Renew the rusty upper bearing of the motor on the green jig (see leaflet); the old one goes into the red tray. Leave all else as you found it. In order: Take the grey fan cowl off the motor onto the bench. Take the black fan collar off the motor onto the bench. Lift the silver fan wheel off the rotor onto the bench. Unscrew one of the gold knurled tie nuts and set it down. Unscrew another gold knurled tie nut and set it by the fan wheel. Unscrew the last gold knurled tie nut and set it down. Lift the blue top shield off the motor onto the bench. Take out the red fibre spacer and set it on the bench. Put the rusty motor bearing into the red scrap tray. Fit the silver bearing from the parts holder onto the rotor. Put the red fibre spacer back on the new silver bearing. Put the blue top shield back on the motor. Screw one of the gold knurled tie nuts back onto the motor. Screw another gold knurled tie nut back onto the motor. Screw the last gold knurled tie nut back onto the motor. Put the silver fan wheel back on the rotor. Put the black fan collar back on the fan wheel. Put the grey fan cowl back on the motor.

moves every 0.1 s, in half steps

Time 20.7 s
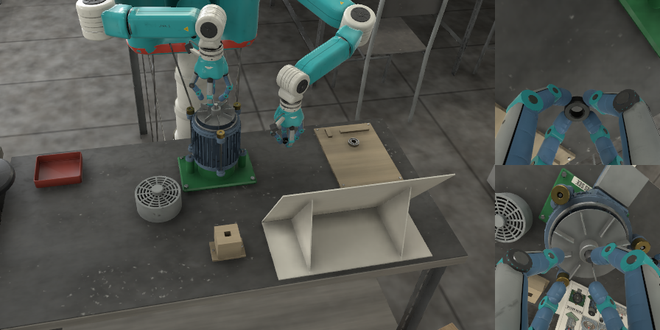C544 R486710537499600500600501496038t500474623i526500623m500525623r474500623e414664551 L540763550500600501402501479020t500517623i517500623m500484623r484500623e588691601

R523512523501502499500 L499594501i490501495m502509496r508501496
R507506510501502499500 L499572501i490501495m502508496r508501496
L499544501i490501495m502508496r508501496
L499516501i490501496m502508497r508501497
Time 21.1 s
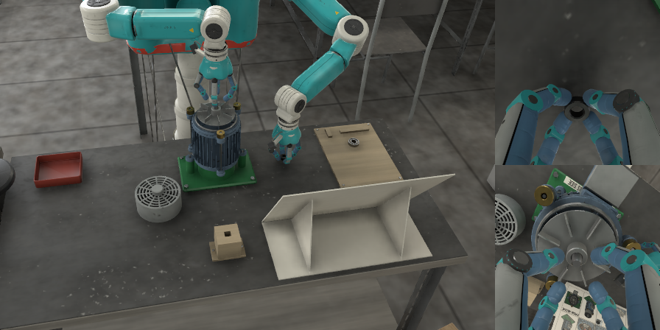C544 R488712538500600500600500495038t500474623i526500623m500525623r474500623e417665552 L540777550501600501402501479020t500517623i517500623m500484623r484500623e585700601

L500500503i490501496m502508497r508501497
Li490501496m502508497r508501497
Lt500494497i490501496m502509497r508501497
L499496501499500501500i490501496m502509497r508501497
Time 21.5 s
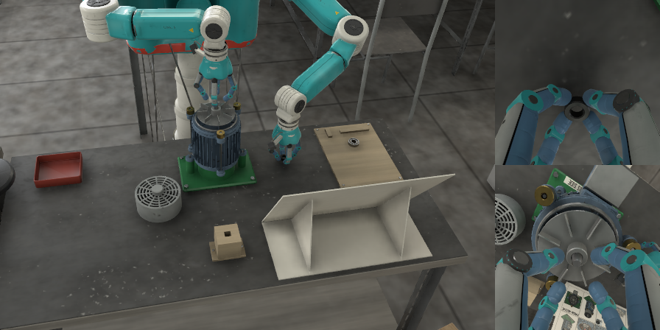C544 R488712538500600500600500495038t500474623i526500623m500525623r474500623e417665552 L540777550501600500402501479020t500516623i517500623m500483624r484500623e585700601

R501500501500502500500 L499498501t500493496i487501494m502511495r510501495
R501510501500514500500 L501504501t500491496i485501493m502513494r513501494
R501522501499524501500 L500508500i485501492m502514493r513501493
R499532501497520500500 L499510501i485501492m502514493r513501493
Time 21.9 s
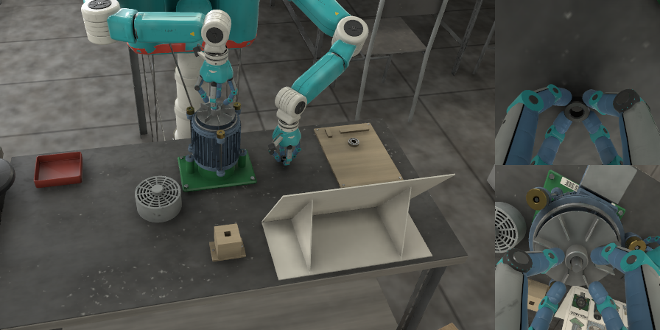C544 R488716538499600500599500484038t500474623i526500623m500525623r474500623e417666552 L540778550500600500402500479019t500516623i517500623m500484624r485500623e585701602

R499536501499510499500 L499510501i485501493m502514493r513501494
R499530501500504500500 Li486501493m502513494r513501494
R500520503 Li486501493m502513494r513501494
R501510501 Li485501493m503513494r512501494
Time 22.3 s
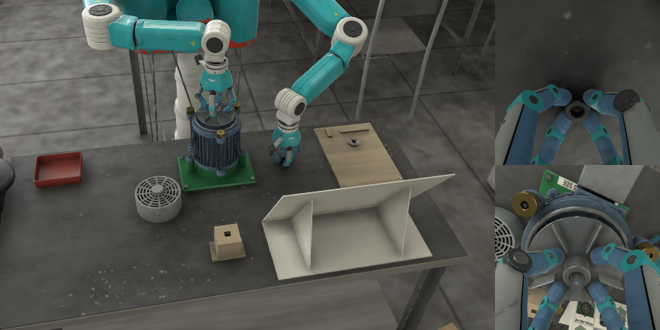C544 R488722538500600499598500481038t500474623i526500623m500525623r474500623e417670551 L540779550500600500402500479019t500517623i517500623m500484623r485500623e585701602

Li485501493m503512494r512501494
Li485501493m503512494r512501494
Rt500504500i496500500m500496500r505500500 Lt500493497i489501495m502509496r509501496
Rt500505500i495500500m500495500 Lt500498499i496500499m501503499r503500499
Rt500505500i495500500r506500500 Lt500501500i501500500m500499500r499500500
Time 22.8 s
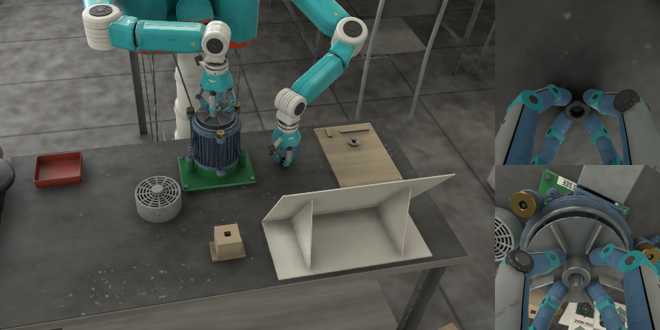C544 R488722538500600499598500481033t500477623i524500623m500523623r477500623e417670551 L540779550500600500402500479019t500517623i517500623m500484623r484500623e585701602

Rt500505500i495500500m500495500r506500500 Lt500502500i502500500m500498500r498500500
Rt500505500i495500500m500495500r506500500 Lt500503500i503500500m500497500r497500500
Rt500505500i495500500m500495500r506500500 Lt500504500i504500500m500496500r495500500
Rt500501500i494500500m500495500r501500500 Lt500508500i508500500m500491500r490500500
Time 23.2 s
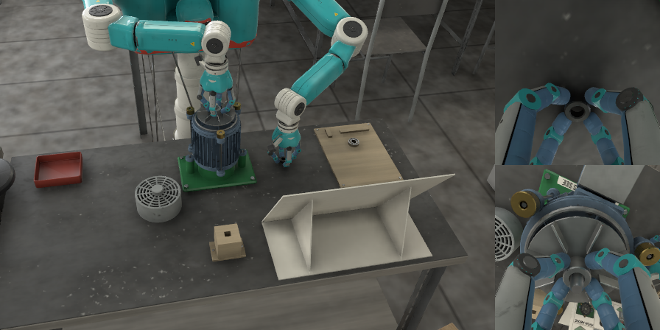C544 R488722538500600499598500481024t500482624i519500624m500518623r481500624e417670551 L540779550500600500402500479024t500520623i519500623m500482623r482500623e585701602

Rt500502500i498500500m500499500r503500499 Lt500509500i509500500m500490500r489500500
Rt500505497i494500497m500494497r508500496 Lt500508500i509500500m500490500r490500500
Rt500509495i490500494m500489494r514500493 Lt500505500i507500500m500492500
Rt500508496i490500495m500490495r513500494 Li504500500m500495500
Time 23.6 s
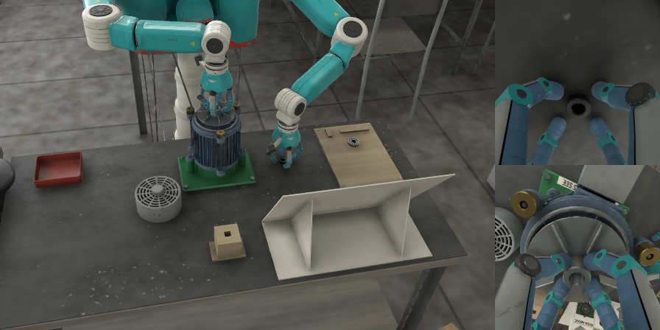C544 R488722538500600500598500481022t500482623i517500623m500517623r482500624e417670551 L540779550500600500402500479041t500528623i527500622m500473622r473500622e585701602

Rr512500495 Lt500496499i495500499m500505499r505500499
Ri491500496 Lt500492498i488500497m500512497r511500497
Rr511500495 Lt500489497i485500496m500515496r515500496
hold
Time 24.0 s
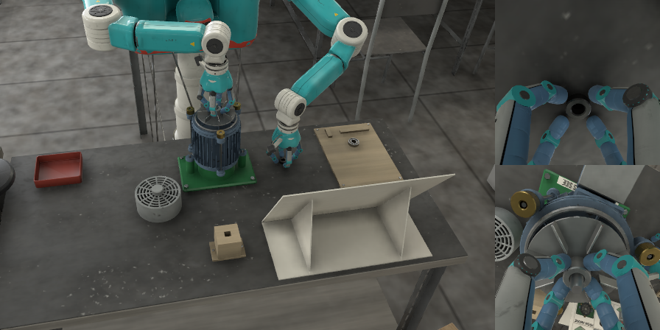C544 R488722538500600500598500481021t500482623i517500623m500517623r482500623e417670551 L540780550500600500402500479027t500522621i519500620m500481620r480500620e585701602

Rt500509496i489500495m500489495r514500494 Lt500495499i493500498m500507498r507500498
Rt500514493i482500490m500482490r520500489 Lt500506503i509500504m500490504r491500504
Rt500516491i478500487m500478487r524500486 Lt500508503i511500504m500488505r489500504
Lt500509503i512500504m500487504r488500504
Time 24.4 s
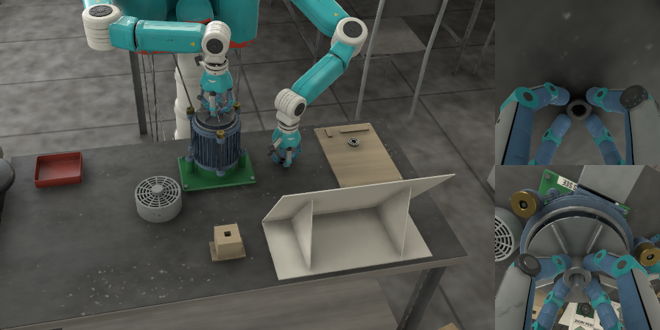C544 R488722538500600499598500481020t500483623i517500623m500517623r483500623e417670551 L540779550500600500402500479030t500522622i521500622m500479622r479500622e585701602

R500494503t500516492 Lt500507502i507500502m500495502r492500502
R500490503 Li505500501m500497501
R500488503 Lt500502501m500498501r496500501
R499486501t500517491i477500486m500477486r525500485 Li503500501r497500501
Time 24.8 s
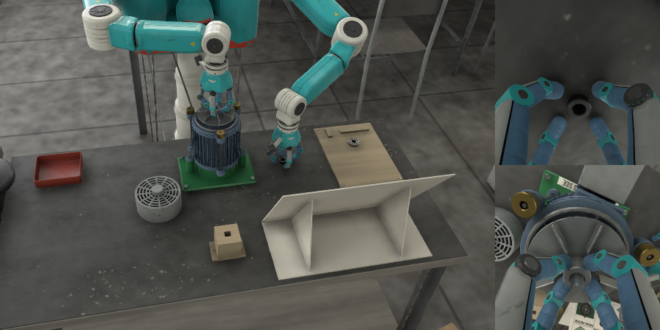C544 R488722538499600500598500481020t500483623i516500623m500517623r483500623e417670551 L540779550500600500402500479040t500528624i527500623m500475623r473500623e585701602

R500484503t500519489i474500484m500474484r528500483 Lt500500501i502500501
R500486503t500521487i472500481m500472481r530500480 Li501500501r498500501
Rt500516492i479500488m499478488r523500487 Lt500499499m500499500
R500498500 Lt500499499i499500500r500500501
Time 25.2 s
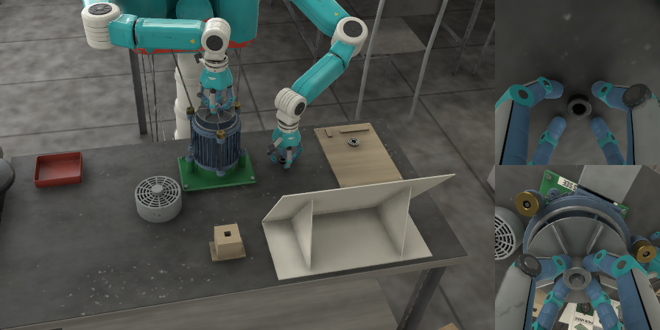C544 R488720538500600499598500481020t500483623i516500622m500517622r483500623e417669551 L540779550500600500402500479040t500527624i528500624m500474624r472500624e585701602

hold
Rm499478488 Lt500498500i499500500m500501500r501500500
R500494503t500514492i481500489m499480489r521500488 L500500503t500496500i495500500m500504500r504500500
R500476503t500512494i484500492m499484492r518500491 L500478503500506500500t500496499i493500498m500506498r507500498
R497454500t500510495i487500494m499487493r515500493 L501450501500514500500t500492497i487500495m500512496r513500495
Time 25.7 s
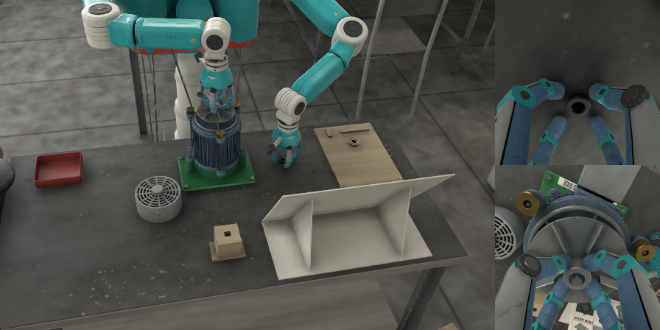C544 R488719538500600500598500481020t500483623i516500623m500517623r483500623e417669551 L540778550500600500402500481034t500524623i524500624m500476623r475500624e585700602

R484432499t500509496i489500495m499488495r513500494e486458500 L500418500500532500500t500492497i488500495m500511496r513500495
R463424497t500508497i490499496m499490496r512499495 L500400503500548500500t500500501i501500501m500499501r499500501
R432446492m499490496 L500392503500556500500
R408478485t500508496m499489495 L500392503500558500500
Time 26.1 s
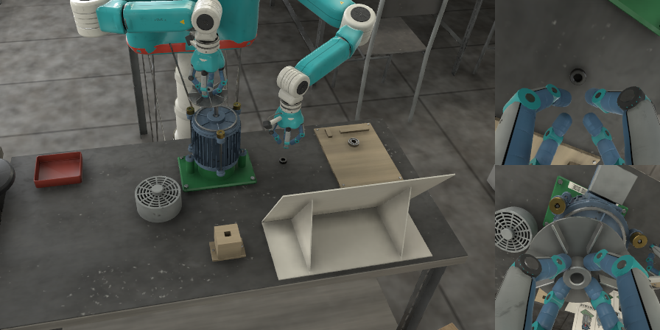C544 R480706537500600499598500481021t500483623i517500623m500517623r483500624e409661550 L540758550500600500401500512026t500520623i519500622m500481622r481500622e589689601

R397496485i489499495m499488495 L499390501500558500500
R395498486 L499390501501558499500t500501500
R395496486 L500390503501558499500
R397496485m499489495 L496392501500558500500
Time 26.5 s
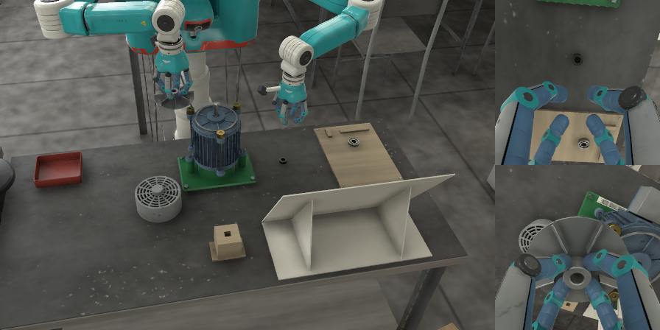C544 R458705533500600499598500481021t500483623i517500623m500517623r483500624e388662550 L540735550500600500415500553030t500522623i522500623m500478623r478500623e591676601

R397500485e407500517 L484396501500562500500
R398508486e410500523 L469402503500568500500
R404526486 L441420503500574500500
R414548488 L418444503501574499500
